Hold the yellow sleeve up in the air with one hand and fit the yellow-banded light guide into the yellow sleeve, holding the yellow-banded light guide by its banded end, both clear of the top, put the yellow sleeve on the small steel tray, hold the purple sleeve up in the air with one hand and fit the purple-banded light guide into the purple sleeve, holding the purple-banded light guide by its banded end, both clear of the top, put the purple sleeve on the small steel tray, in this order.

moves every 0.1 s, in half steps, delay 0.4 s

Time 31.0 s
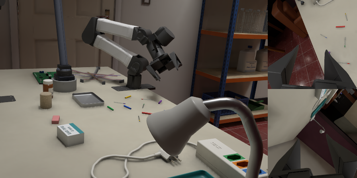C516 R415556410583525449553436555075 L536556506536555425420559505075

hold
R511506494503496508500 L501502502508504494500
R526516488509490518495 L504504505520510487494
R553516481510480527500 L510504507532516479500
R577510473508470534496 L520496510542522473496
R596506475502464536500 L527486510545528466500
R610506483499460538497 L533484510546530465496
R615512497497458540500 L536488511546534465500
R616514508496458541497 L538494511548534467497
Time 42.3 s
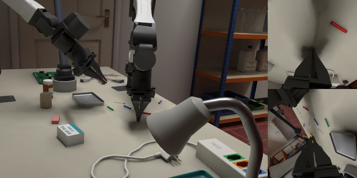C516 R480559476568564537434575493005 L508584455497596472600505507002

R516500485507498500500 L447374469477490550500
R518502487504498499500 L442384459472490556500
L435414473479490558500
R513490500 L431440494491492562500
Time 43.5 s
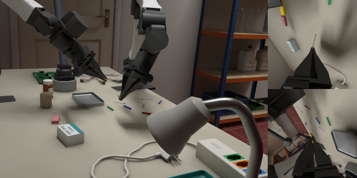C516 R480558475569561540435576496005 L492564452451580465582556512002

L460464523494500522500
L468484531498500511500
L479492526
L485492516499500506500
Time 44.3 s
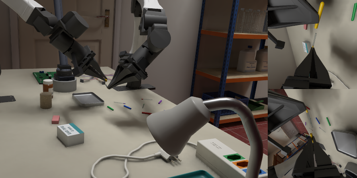C516 R480558475569561540435576496005 L483558456434566465567574512002

R501496502 L491484504496502505500
R493502510505494504500 L490490520505504506500
R486510521512490509500 L488494537513506508500
R482512526514488509500 L486496545517508510500
R482512529516488511500 L484494549520508510500
R482510526514490509500 L485494544
R484510522512492509500 L486494535513506508500
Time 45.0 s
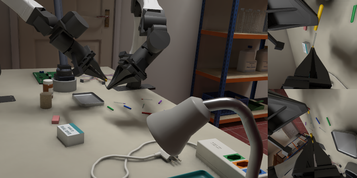C516 R480558475568561541435576496005 L483558456433566465566574512002

hold
hold
R492506506504498505500 L494496515
R495504504502498503500 L496498508500504503500
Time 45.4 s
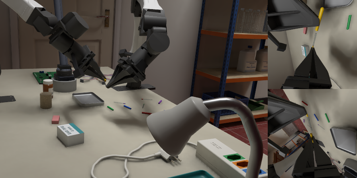C516 R478558478565560546434575496005 L482558461431566471565574517002

hold
hold
R496502508507498502500 L496500515504504502500
R497500512510498503500 L497502522508504501500
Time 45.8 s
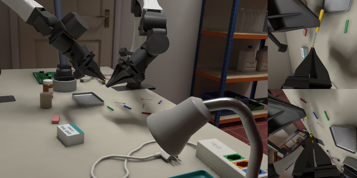C516 R478558479564560548433575497005 L482558462431567472564574518002

R497498512 L498502524
R498500511510498503500
R498500507507498502500 L498500514
R500500503504500502500 L499500508503502500500
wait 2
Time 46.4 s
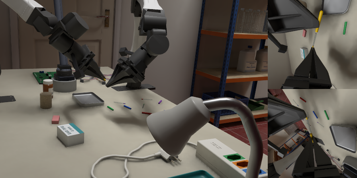C516 R478558479564559549433574497005 L482558463431567474564574519002

R498502501 L498500504503500500500
R498502501504502502500 L498500501503498500500
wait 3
R500502500501502502500
hold
hold
R502502489493502500500
R504504479486504498500 L500498500504496502500
R504504475483504498500
R504504475483504498500
R503502480
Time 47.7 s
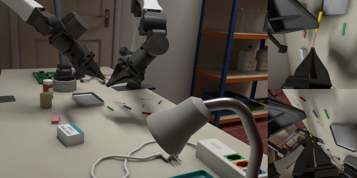C516 R478558480564559550433574498005 L482558463431567474564574520002

hold
hold
hold
R501500492496502501500
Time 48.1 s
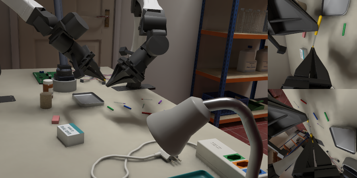C516 R478558478565560546434575495005 L482558463431567474564574521002

R501500494497502500500
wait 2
R500500497500500500500 L495494506490504497500
L491490514480508497500
R502500499 L488488524478508497500
R502498499 L488488534479508496500
L486488538488506497500
R502498496 L486490535493502498500
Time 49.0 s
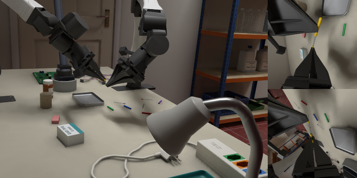C516 R478559477565561546434575495005 L482558463431567474564574521002

R504496489497504500500 L487492530497502500500
R504496479496508498500 L487494530500502500500
R509494458490514497500 L481496542511504502500
R512492436486522495500 L473500560521506504500
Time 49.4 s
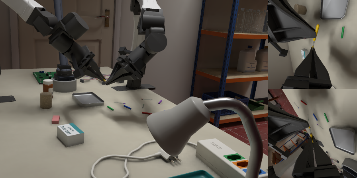C516 R478559478565561546434575495005 L480557468430566472565575516002

R515488409482530493500 L467502580530508507500
R517486390480536493500 L463504595539508508500
R518484387477536492500 L465502596540508510500
L465502596542508509500
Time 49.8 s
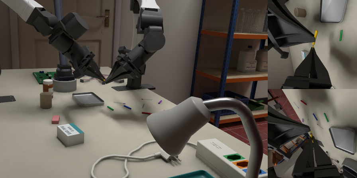C516 R478559477565561545433575495005 L480557470430566472565575515002

hold
hold
R518486417480528493500 L477504572533506508500
R513490443486518495500 L482504549522504506500
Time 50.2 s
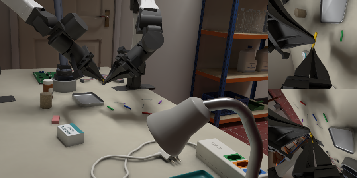C516 R478559476565561546433574497005 L479557471430566472565575514002

R507494470493510498500 L491504524512502503500
R502498493497502500500 L498502507503500500514
R500498497500502500500 L500502503500500500500
R501498502500500500500 L498500501
hold
R499500498 L502500503503500500500
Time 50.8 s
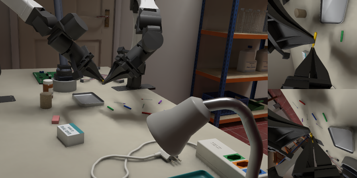C516 R477559476564561547433574497005 L479557471430566472565575514004

R488512494496502508500 L526492501509496498500
R477526492493502518500 L552482499516492495500
R471538502492500529500 L569466499521478494503
R468546514489496538500 L580458497522464496504
R469546526486490545500 L573478518529456496500
R472544536484484549500 L559498536539454498500
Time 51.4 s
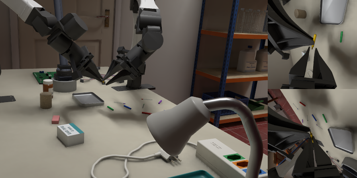C516 R477559476564561547432574497005 L480557471430566472565575516016

R464540539481482552500 L552504543540450500500
R453540538481480554500 L549508548540448500503
R445536536477480557500 L552510549540446500500
R438532534476478555500 L554510542540444500500
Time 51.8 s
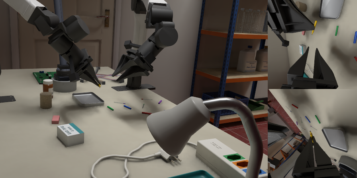C516 R474564479554571546423563493005 L491553469435569468562572531020

R434526529475478556500 L554508539537444500500
R430520527473476555500 L552510539536444501504
R430514523472474553500 L548512541536444501500
R431510521471474552500 L544512542534444502500
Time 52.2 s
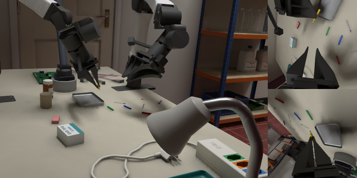C516 R471568485534583544413546482005 L498554474442574466551566555023

R445506523472472543500 L542512543534446502500
R464506525475474534500 L540512543531448502503
R478524524479476526500 L536512541528452501500
R486546518483480518500 L530510537524458502500
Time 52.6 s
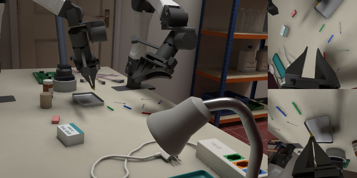C516 R465570491511592538408524469005 L506556478449578463534557574027

R483558508486486515500 L524508532520466503500
R482556499490490513500 L518506527517472502500
R482546493 L511504522
R487536492493494508500
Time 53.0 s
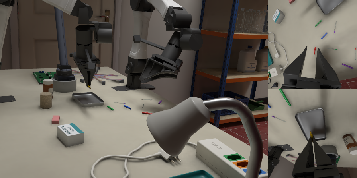C516 R461571496495595530410508457005 L511558483457582462516548586030

R495526496 L502500516
hold
R503518500497496500500
R509514506502498493500
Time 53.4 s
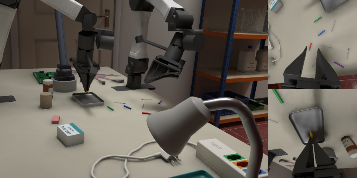C516 R458576497488596526411501454005 L514559485459583462505544590030

R516514511508500487500
R514518512509498486500
R510518510509498488500
R506524508506496495500
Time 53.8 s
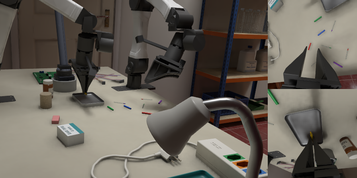C516 R458577496487596526411501454005 L514559485460583462504543590030

R503530508506496501500
R500532507504496502500
R498534507504496505510
R495532506502498506500
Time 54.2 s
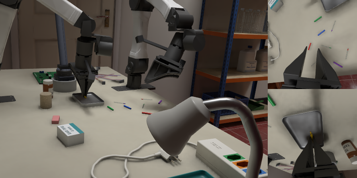C516 R458581497489596527411502454005 L514559485460583462504543590030

R496526505
hold
hold
hold
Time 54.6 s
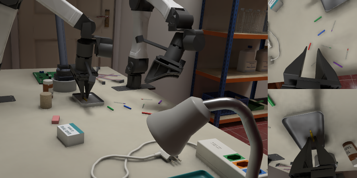C516 R458583497488596527411502454015 L514559485460583462504543590030

R488474491498508507500 L507504522516482501500
R483434480492518509503 L514506532524470505500
R491418474487530512500 L521506542529456506500
R510412473484542509500 L529506548532448506500
R518426474483550508500 L530506550532444506500
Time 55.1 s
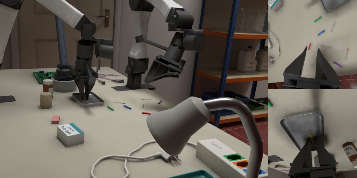C516 R458583497487595527411501454015 L514559485460583462504543590030

R514448472482556509504 L533506550531444504500
R508470471482560513500 L531508552532442506500
R510484473481562514503 L529510553532442506500
R511492474482564516500 L527510552530442507500
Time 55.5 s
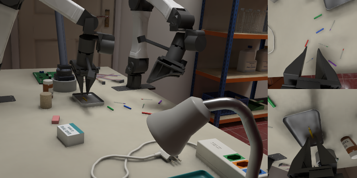C516 R460574495488596525407498463018 L518559488464586464488534593030

R514492475482564513500 L525512554530442507500
R516490478484562509500 L523514555529442506500
R517488480486558508504 L521516554529442506500
R517490482488552507500 L521516554528442507500
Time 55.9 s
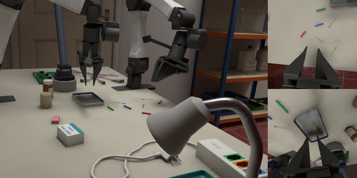C516 R463568494493597523401496486025 L523560494471589465464524590030

R515494484489546508500 L521516554528440507500
R511496484490538507500 L522516556528440507500
R506500485 L523516555525440506500
R500500487493520508500 L538518547519442498500
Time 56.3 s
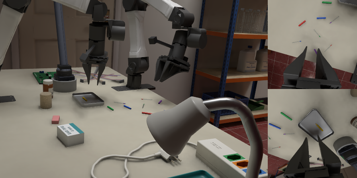C516 R467566492496598520401494511029 L527561500477592467442514580030

R498502487 L549524538511446492500
R496504488495510506500 L544538532508454491500
R496504488 L533554528508464494500
R497502492497504502500 L515566524510474500500
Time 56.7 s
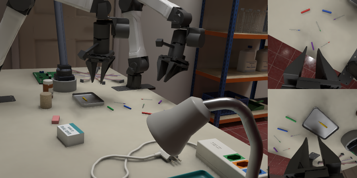C516 R469565492499598518403494526029 L531562505483594470423506563030

R499500496498502501500 L502570523512484506500
L500554517510488507500
L506538511508492504500
R499500496498502501500 L509524506
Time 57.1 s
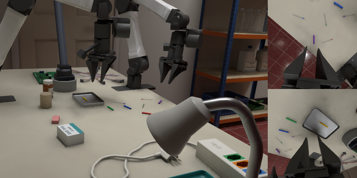C516 R469565492499598518404494528029 L535567510489595472412503547030

hold
L508516501502494499500
L508526481496494498500
L507536460489492496497
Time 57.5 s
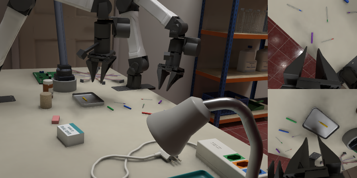C516 R470565492499598518404494528029 L534574512486596475410498544030

L496546451490494497500
L484548449492498499500
L480542460493498500500
L480536470495498504500
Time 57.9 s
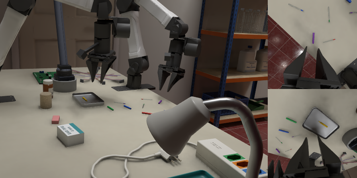C516 R470565492499598518404494528029 L535574511487596474410500543030

L484530482498498507500
L488524487500496507500
L491522492502496509500
L488520494502498509500
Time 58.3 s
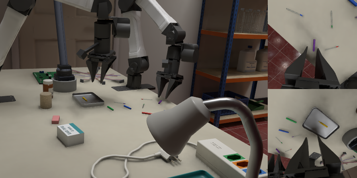C516 R470565492499598518404494528029 L532581506488595472411502545027

L488518497502498509500
hold
hold
L491514502503498508500
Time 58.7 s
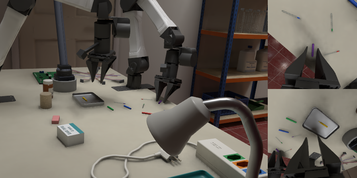C516 R470565492499598518404494528029 L531583505487595473410500544027

L494512505505500506473
hold
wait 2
R501500494498504501500 L494504505
R510506490496518498500 L480470507503506508500
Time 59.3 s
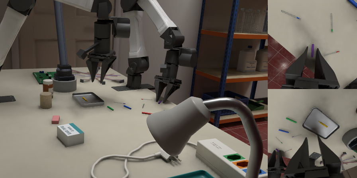C516 R470565492499598518404494528029 L531583505486595473410499544006

R523512488493534498500 L472430506500514510500
R532516486492550496500 L477400490494526509500
R540518487491560494500 L492380463485538504500
R549520488491566494500 L499386446478548501500
R550518493492568493500 L496406441480554503500
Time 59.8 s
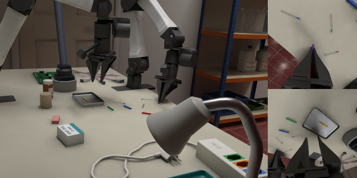C516 R469565492500598518405494531029 L529582506483595475411496545005

R551518494494570492500 L491430444482556506500
R549518496494570492500 L489440446482556506500
R549518498494572492500 L492442446481556504500
R552518499496572491500 L493442443478556504500
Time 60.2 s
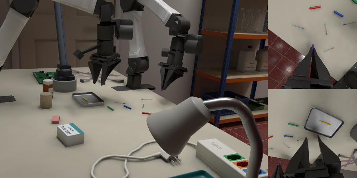C516 R472567491503599514416495554029 L532566498483594469419504559005

R553518501496572491500 L494444442477558502500
R553520501497572490500 L494448445477558502500
R554520499497572490500 L494454445476556501500
R554520499499572488500 L491456444474556502500
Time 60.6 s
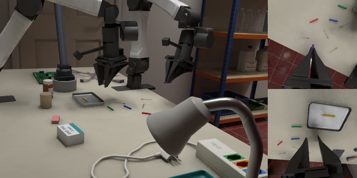C516 R477568492508599511434497575029 L534558490476591467435509575005

R557520500499572488500 L493462443476554501500
R558522501500572487500 L493464440476550501500
R561522502500572487500 L494470445478546501500
R562522503502572486500 L495476454481540502500
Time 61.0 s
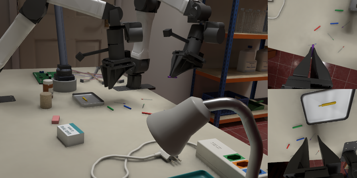C516 R481570493513599507459499591029 L536551481470588464455520587005

R561522502503568488500 L494484465485532504500
R560520500503564488500 L492490473488524504500
R556520498503556488500
R550520497502550489500
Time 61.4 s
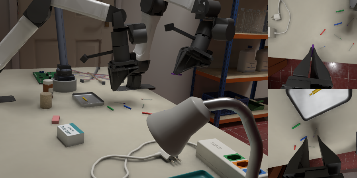C516 R487572494518598503486499599029 L537547472465585462474530592005

R545520496502542489500 L490496493
R540518497501532492500
R536516495500524493500
hold
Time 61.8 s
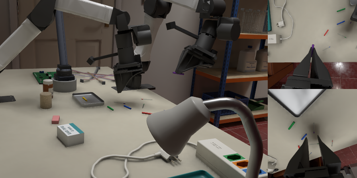C516 R492573495522598501511497599029 L537546470462584461481534592005

R526512491498512494500
hold
R518512491
R518516491
